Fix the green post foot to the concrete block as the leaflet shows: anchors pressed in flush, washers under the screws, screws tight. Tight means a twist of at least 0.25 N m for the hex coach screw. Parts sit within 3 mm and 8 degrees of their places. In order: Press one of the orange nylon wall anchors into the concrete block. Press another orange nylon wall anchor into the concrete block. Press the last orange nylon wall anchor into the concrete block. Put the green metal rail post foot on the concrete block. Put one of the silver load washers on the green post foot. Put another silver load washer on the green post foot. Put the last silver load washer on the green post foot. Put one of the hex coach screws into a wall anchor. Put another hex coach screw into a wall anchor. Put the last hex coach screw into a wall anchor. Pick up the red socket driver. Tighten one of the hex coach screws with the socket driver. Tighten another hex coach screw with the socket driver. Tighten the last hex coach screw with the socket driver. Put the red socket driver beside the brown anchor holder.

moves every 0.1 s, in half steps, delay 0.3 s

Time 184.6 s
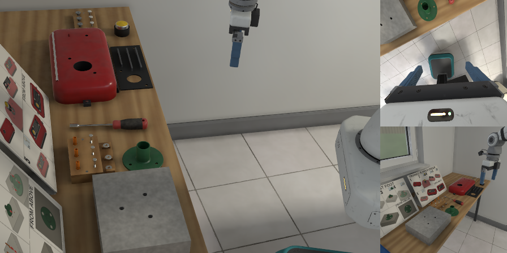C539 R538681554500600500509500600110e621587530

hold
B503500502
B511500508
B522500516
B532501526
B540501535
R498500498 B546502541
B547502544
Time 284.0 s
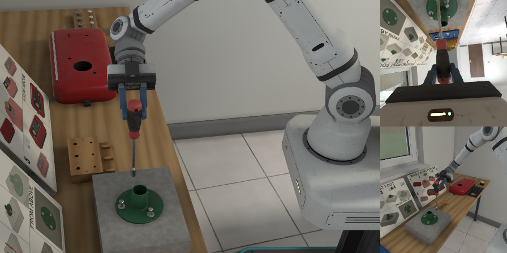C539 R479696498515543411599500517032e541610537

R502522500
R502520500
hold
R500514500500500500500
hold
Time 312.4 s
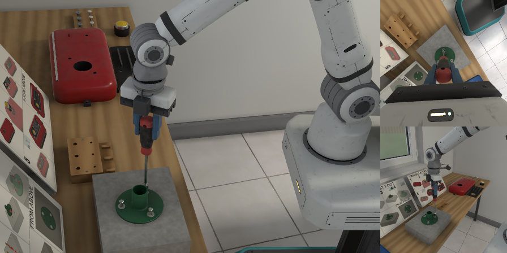C539 R487700490500600501595501468031e565595511

hold
hold
R498498498500488502500
R498496498500476500500
R498486498500478500500
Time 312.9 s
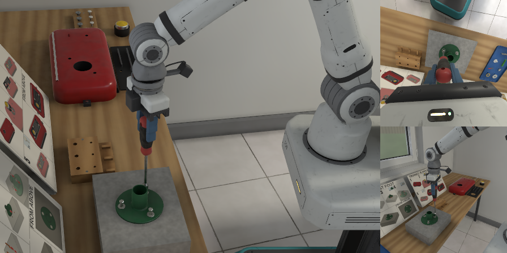C539 R486700490500600501553500415031e565595511

R500478500500482500500
R502480500500450500500
R502490498500406500500
R502498498500380500500
R502500498500374500500
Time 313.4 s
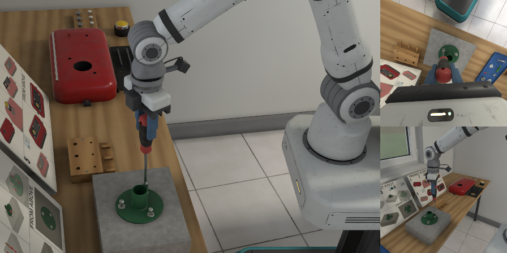C539 R486698490500600501564501423031e565595511

R504498499500374500500
R504498501500374500500
R504500501500374500500
R503500503502374500500
R503500503502374500500
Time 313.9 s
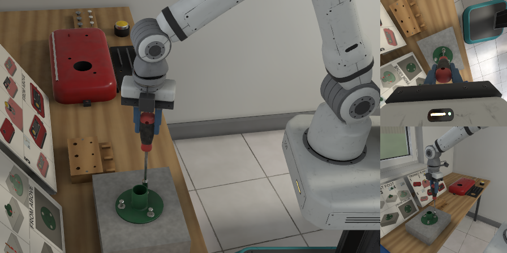C539 R487697489499600502600501497031e567594512

R502498502500374500500
R501498504500376500500
R501498504500376500500
R501500504502374500500
R500500502502374500500
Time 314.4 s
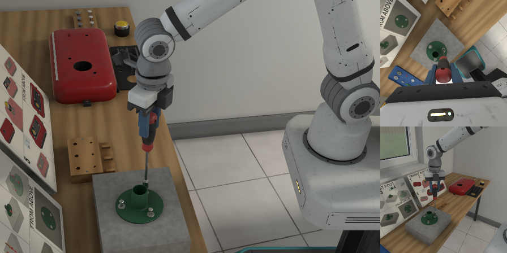C539 R488697490498600501548500588031e568593512

R497500503500374500500
R498498502500374500500
R497498503500374500500
R498498502502374500500
R496500501500374500500
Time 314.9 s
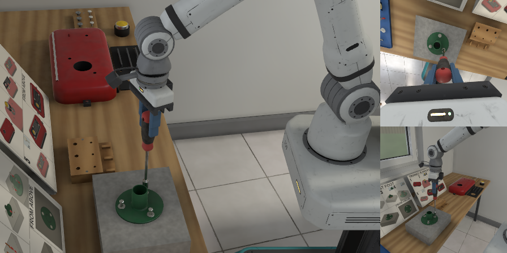C539 R487697491498600499444499583031e568593513

R496500499500374502500
R498498500500374502500
R498498498500374500500
R498500498500374500500
R497506497500382500500
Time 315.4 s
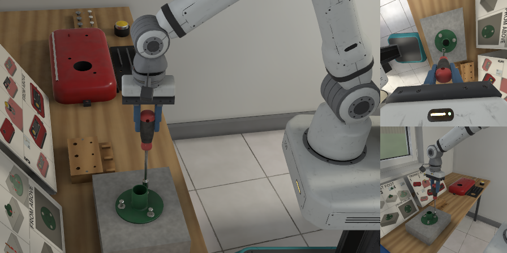C539 R486697491500600498403499478031e566594513

R498512498500422502500
R500518498
R502514500500506500500
R500508500500528500500
R502500502498566500500
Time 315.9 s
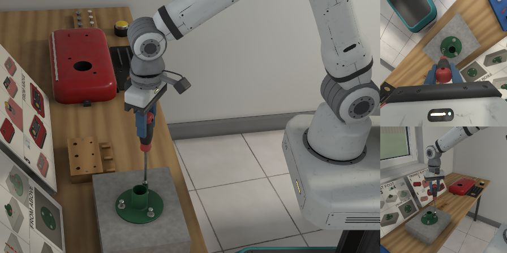C539 R486698491501600499461500408031e565595512

R502498502498600500500
R503498503498624500500
R502498500498632500500
R504498501498634500500
R504498501498632500500
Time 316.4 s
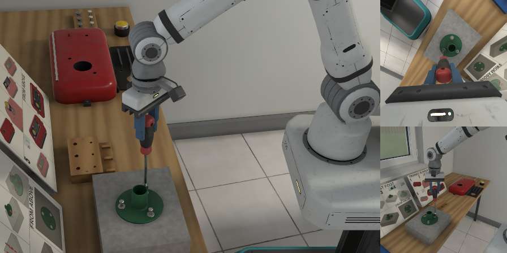C539 R486700491500600499433500426031e564595512

R504498501498632500500
R504498501500632500500
R502498498500632500500
R502498498500632498500
R502498498498632498500
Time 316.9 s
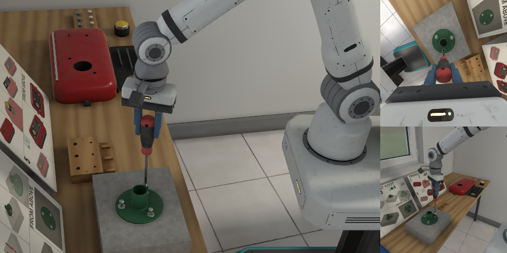C539 R487700491499600499403499526031e566594512

R504498499498634500500
R503498497498634500500
R503498497498632498500
R501498496498632498500
R501498496497632497500
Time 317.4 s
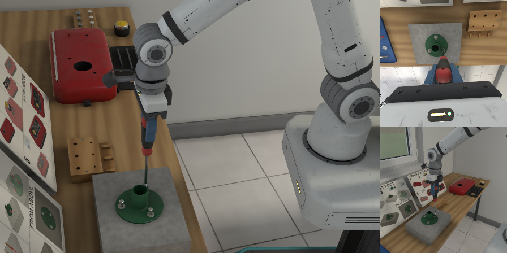C539 R487700490498600500480500598031e566594512

R501498496496632499500
R501498496496632499500
R499498496496634499500
R497498495496634499500
R497498497496632501500
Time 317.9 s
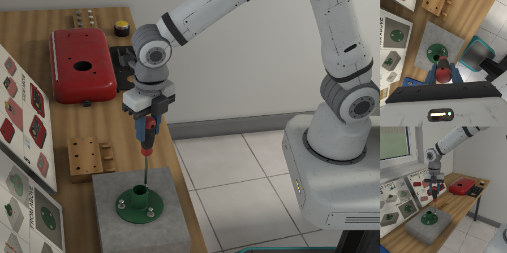C539 R487701490499600501578500562031e566594512

R497498497496632501500
R496498499496632501500
R496498499498626502500
R496498499498584502500
R497498497498538502500
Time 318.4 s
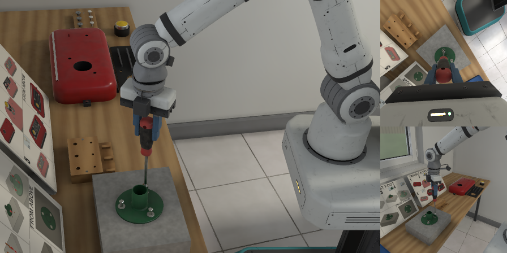C539 R487701490500600501591501458031e565595511

hold
hold
R498498498498490502500
R498496498500478500500
R498486498500478500500
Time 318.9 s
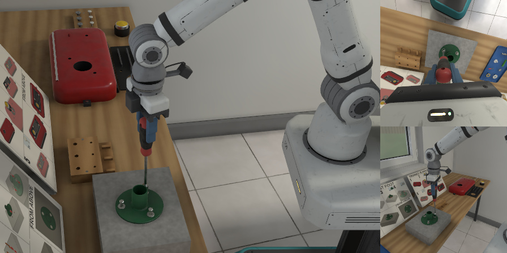C539 R486701490500600501553500415031e564595511

R500476498500482500500
R502480498498450500500
R502490498500408502500
R502500498500384500500
R502500498502380500500
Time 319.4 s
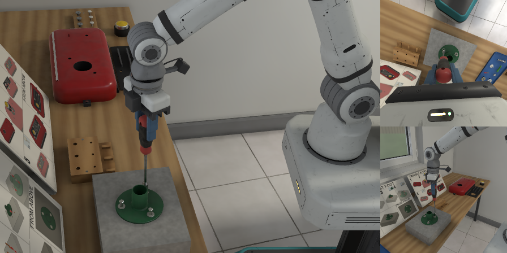C539 R486699490501600501562501422031e565595511

R504500501500380500500
R504498501500380500500
R506498501500380500500
R504498501502378500500
R502498502502378500500
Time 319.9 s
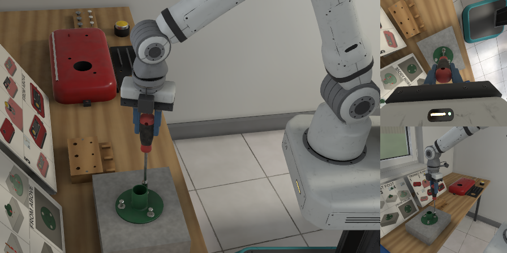C539 R487698489499600502600501494031e566594511

R501498504500380500500
R501500504500380500500
R501500504500378500500
R502500502502378500500
R502498502500380500500
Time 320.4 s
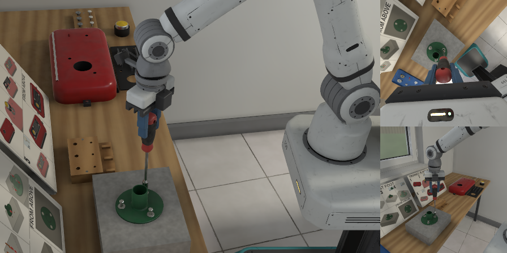C539 R487697490498600501546500589031e568593512

R500498502500380500500
R497498503500380500500
R497500503502378500500
R498500502502378502500
R498502502500378502500
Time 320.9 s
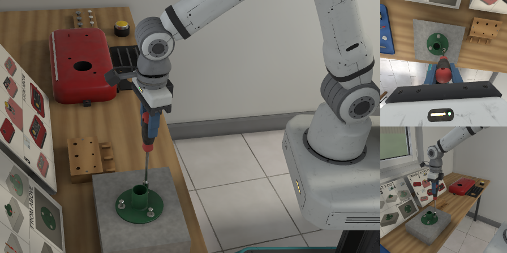C539 R488697491498600499446500584031e568593513

R498504502500386500500
R498512500500426500500
R498518498
R500514500500506500500
R500506500500528500500
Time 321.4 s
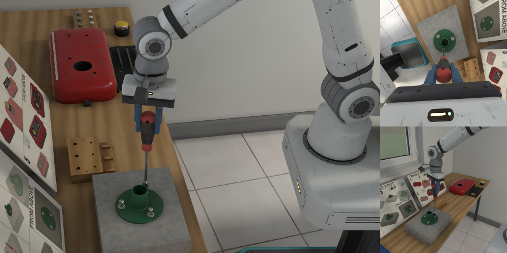C539 R487698491499600498400499504031e566594513

R502500500498564500500
R504498499500598502500
R504498499500620500500
R502498498498626500500
R502498498498628500500
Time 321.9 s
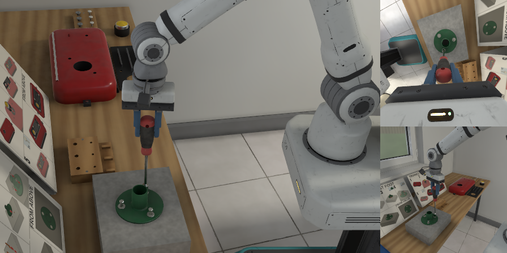C539 R487701491499600498400499502031e565594512

R502498498498628500500
R502498498498628500500
R502498498498628500500
R503498497498628500500
R503498497498628500500
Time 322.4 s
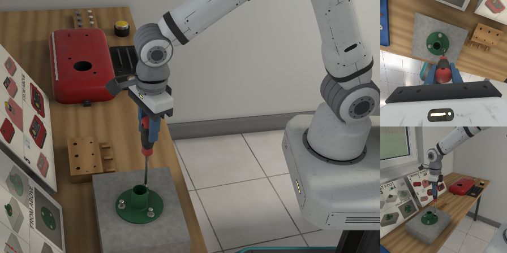C539 R487701490498600500450499587031e566594512

R501498496498628498500
R501498496497628497500
R501498496496626499500
R501498496496626499500
R499498496496628499500
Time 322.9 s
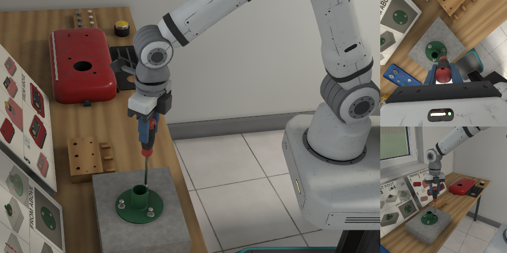C539 R487701490498600501552500586031e566594512

R497498495496628499500
R497498497496628501500
R497498497496628501500
R496498499496628501500
R496498499498620502500
